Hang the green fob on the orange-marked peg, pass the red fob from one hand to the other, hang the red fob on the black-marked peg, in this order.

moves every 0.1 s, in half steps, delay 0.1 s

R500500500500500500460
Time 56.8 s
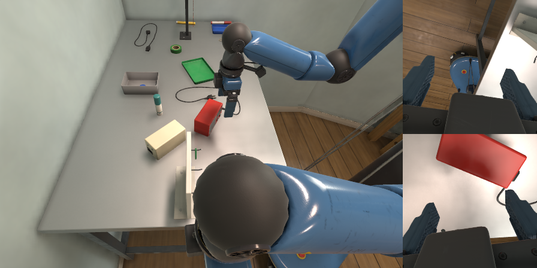C552 R526626376500600500486500599094e603586378 L510602262500600500486500599094e585569267

R496498509500504500460 L503502508500502504500
R493494526500512500460 L507504522501506513500
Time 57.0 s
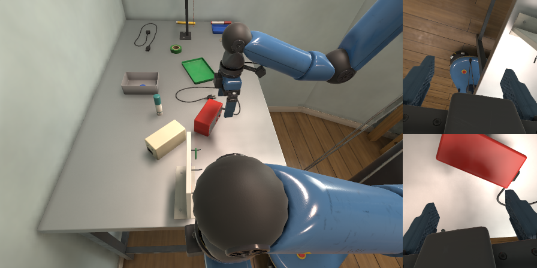C552 R525626377500600500488500599091e603586378 L510603262498600500487500599094e586570268

R487490543500522500461 L512508538503510520500
R483488560500532500500 L516510552504514526500
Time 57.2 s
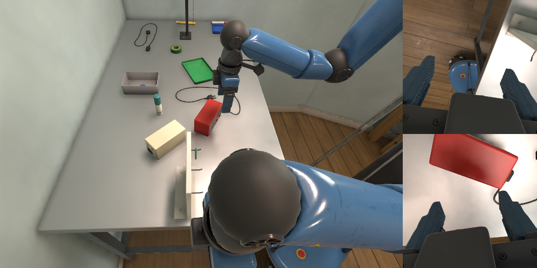C552 R524625381500600500496500600062e601585379 L511603266491600501491498600094e591573269

R480486569500536500500 L517512558505516530500
R479486572500536500500 L518512559503514531500
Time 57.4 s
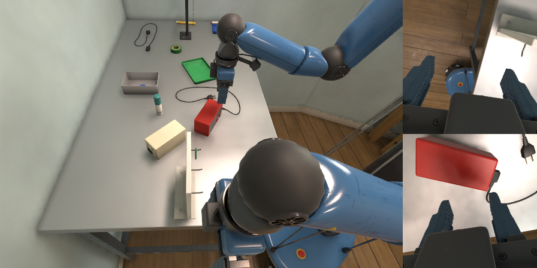C552 R521624389500600500510500600052e598584381 L513605273480598504497496600094e598578271

R478486570500536500500 L517512558503514531500
R476486571500538500500 L517512558505516530500
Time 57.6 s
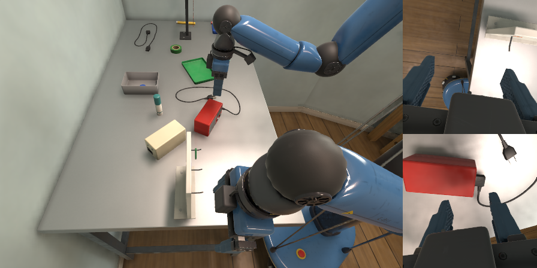C552 R519622397500600499524501597052e595583384 L515606279468595506503495600094e607582273

R476486571503538501500 L517510558505516530500
R477486573503536501500 L517510558506516532500
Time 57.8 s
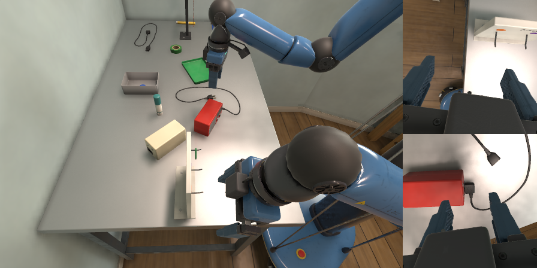C552 R516621405500600500538500593052e591581387 L516607286458590510510494599094e615585274

R477486573500536500500 L518510559506516532500
R479484572500536500500 L519510561505516530500
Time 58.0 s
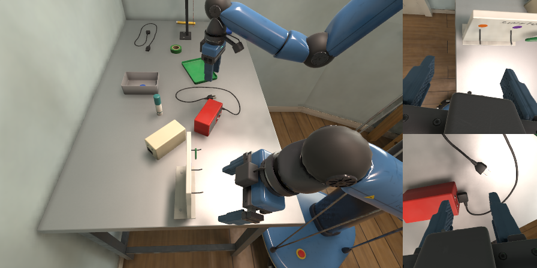C552 R513619413500600500550500586052e588579391 L518608292448584514517494598094e623587274

R479484572501536502500 L520510558503516531500
R476486571501538502500 L520510558504516533500
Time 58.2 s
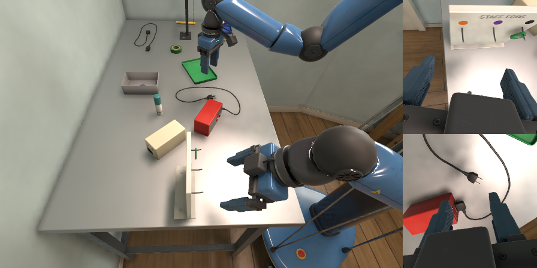C552 R511618421500600500562500578052e584576394 L521610299440578519524495597094e631589274

R475486570500536500500 L520508558506516532500
R477486569500534500500 L520508558505514530500
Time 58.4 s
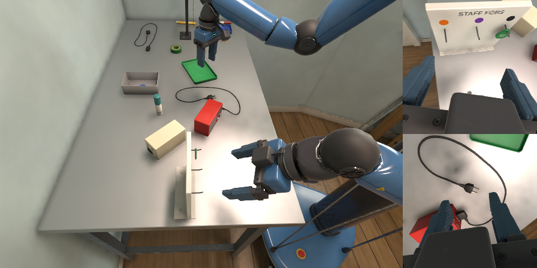C552 R508616429500600499573500569052e580573399 L523611306432569524530497595094e638589273

R482488558503530501500 L517506550504512526500
R489492542502522499500 L513506536503510520500
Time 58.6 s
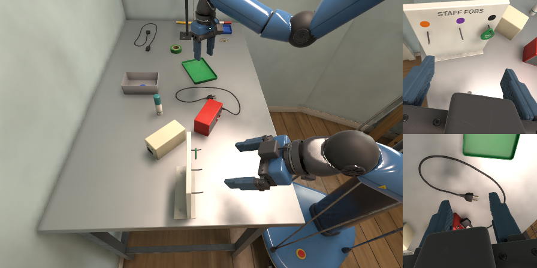C552 R506615436500600500580500559052e577570402 L525611312426562528535499594094e643589271

R492494524500512500500 L508504521503508512500
hold
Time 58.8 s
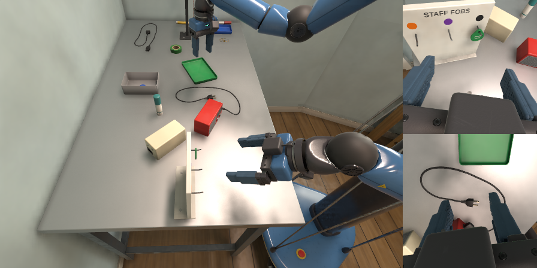C552 R505614439500600500583500555052e576568404 L526612314424558531538500593094e645589271

L500500500
hold
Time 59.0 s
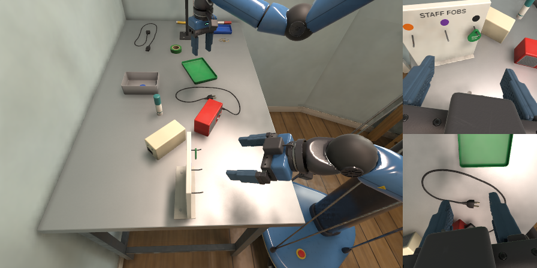C552 R505614439500600500584500555052e576568404 L526612314424557531538500593094e645589271

hold
hold
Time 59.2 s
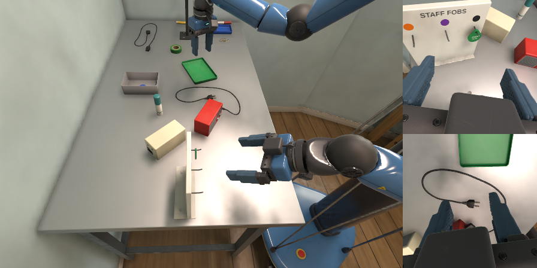C552 R505614439500600500583500555052e576568404 L526612314424557531538500593094e645589271

B500499501
B500494505
B501486513
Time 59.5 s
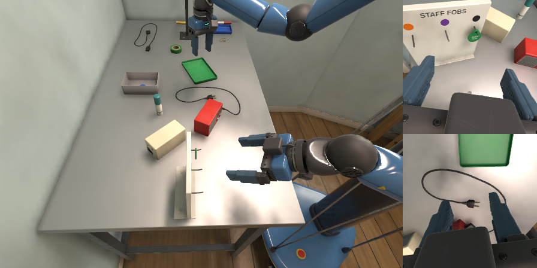C552 R505614439500600500583500555052e575568405 L526612314424557531538500593094e645589272

B501477523
B502468531
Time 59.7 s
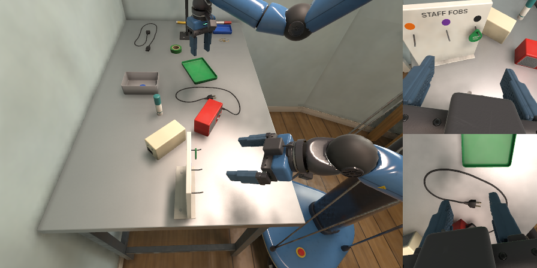C552 R501614438500600500582500558052e572568407 L525612314423557529535499594094e646589276

B503460538
B504455543
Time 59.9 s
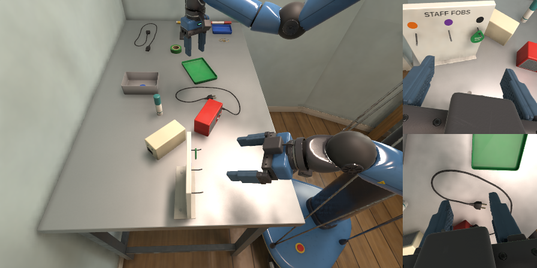C552 R494614438500600500579500562052e566568410 L525612315422557525530499595094e647589284

B504451547
B504449549
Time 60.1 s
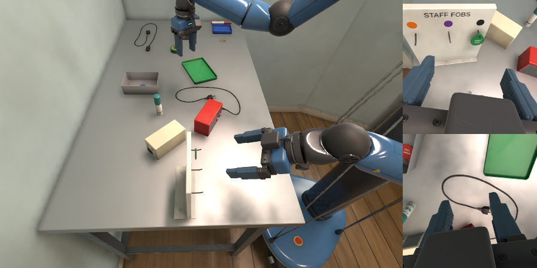C552 R485614437500600500574500567052e558568414 L524612317420557520524500597094e648589294

B504448551
B504450549
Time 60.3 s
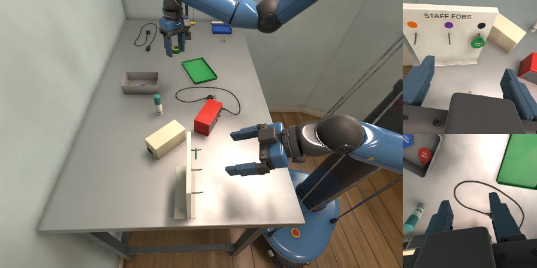C552 R474614435500600500569500573052e549568418 L522612318419557513516500599094e649589305

B504452546
B504457542
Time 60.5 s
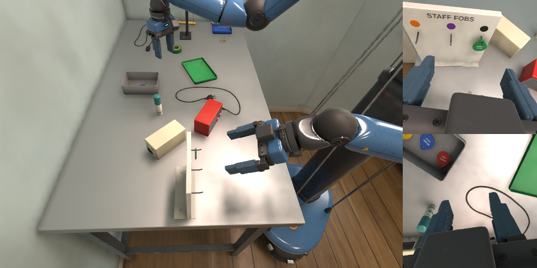C552 R464614432500600500563500578052e540568420 L521612319418557507508500600094e648589315

B503463536
B502471528
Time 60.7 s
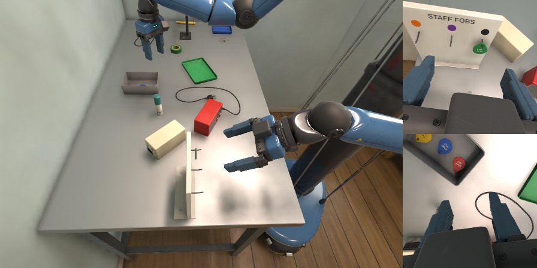C552 R456615429500600500558500581052e533568422 L520612320418557502502500600094e647589323

B501480520
B500489511
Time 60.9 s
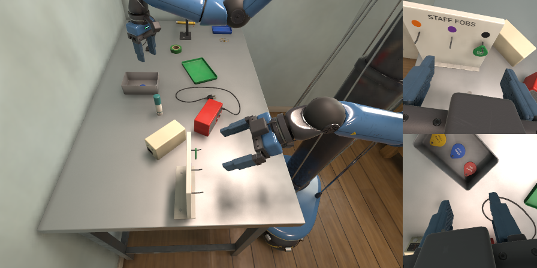C552 R450615427501600500555500584052e529568422 L519612321418558499498500600094e646589328

hold
hold
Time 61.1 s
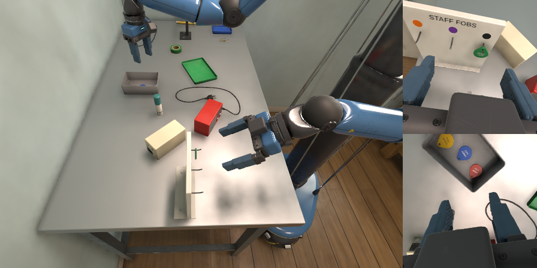C552 R449615426501600500554500584052e528568423 L519612321418558498497500600094e646589329

hold
hold
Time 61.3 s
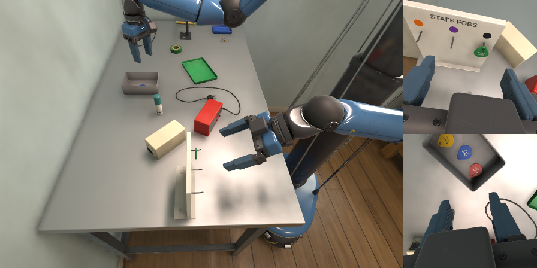C552 R450614426500600500554500584052e528568423 L519612320418557498497500600094e646589329

hold
hold
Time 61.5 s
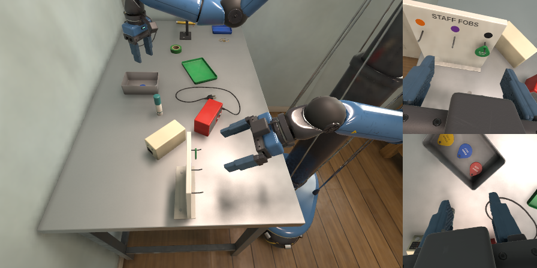C552 R450614426500600500554500584052e529568423 L519612320418557498497500600094e646589329

hold
hold
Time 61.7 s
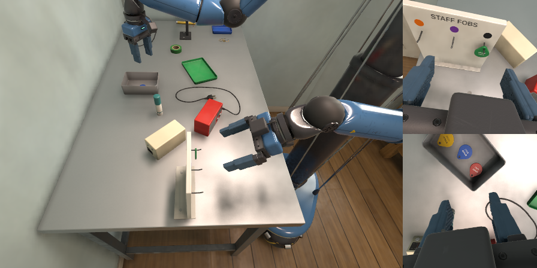C552 R450614426500600500554500584052e528568423 L519612320418557498497500600094e646589329

hold
hold
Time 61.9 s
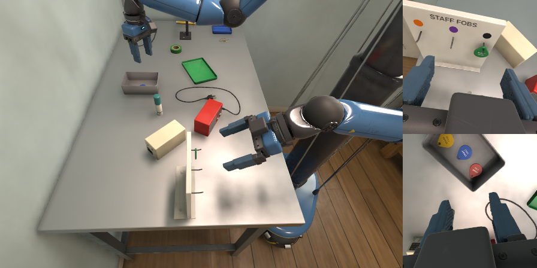C552 R450614426500600500554500584052e528568423 L519612320418557498497500600094e646589329

R500504500 L500504500
R500516500e500516500 L500516500e500516500
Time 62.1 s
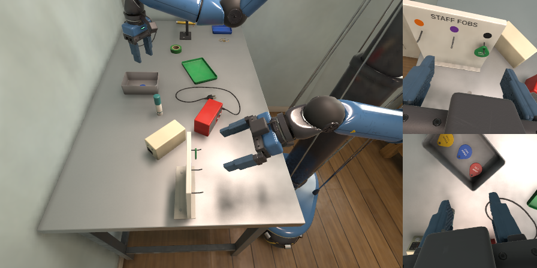C552 R450614426500600500554500584052e529568423 L519612320418557498497500600094e646589329

R500532500e500534500 L500532500e500534500
R500544500e500542500 L500544500e500542500
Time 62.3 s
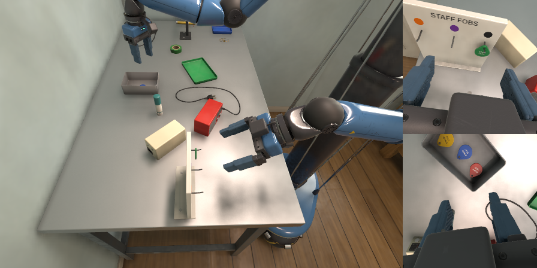C552 R450617426500600500554500584052e529572423 L519615320418557498497500600094e646593329

R500548500e500542500 L500548500e500540500
R500546500e500540500 L500546500e500540500
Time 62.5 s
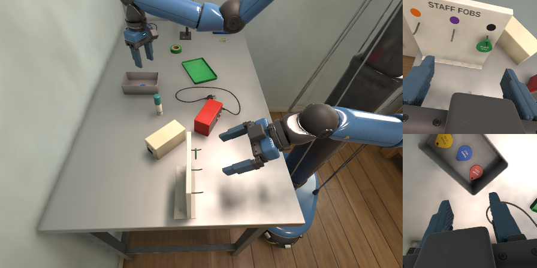C552 R450622426500600500554500584052e529576423 L519620320418557498497500600094e646598329

R500538500e500540500 L500538500e500540500
R500522500e498536501 L501522502e497536499
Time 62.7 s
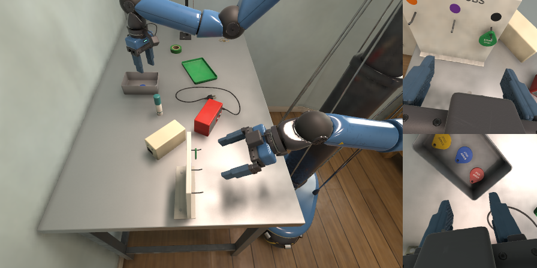C552 R450628426500600500554500584052e529581423 L519625320418557498497500600094e646602329

hold
hold
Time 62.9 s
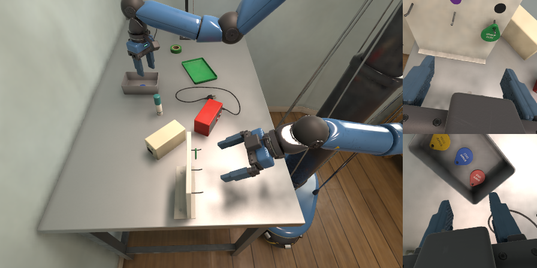C552 R450630426500600500554500584052e528584423 L519627320418557498497500600094e646605329

hold
hold
